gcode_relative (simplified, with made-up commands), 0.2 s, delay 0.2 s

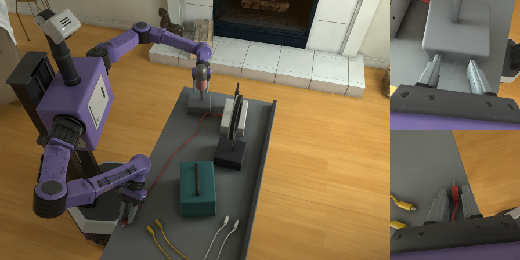R 308 -425 19, -23 -66 -71, -94 34 -1, 28. L 543 270 40, -3 -68 -73, -100 4 0, 49. Base. Camera 638 -940 1140, -7 65 -75, 100 8 -2

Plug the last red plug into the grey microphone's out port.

T1 G91 G1 X-0.2 Y-0.6 Z0.1 A0.0 B0.0 C0.0 S0.0
T2 G91 G1 X0.0 Y0.0 Z0.0 A0.0 B0.0 C0.0 S49.5
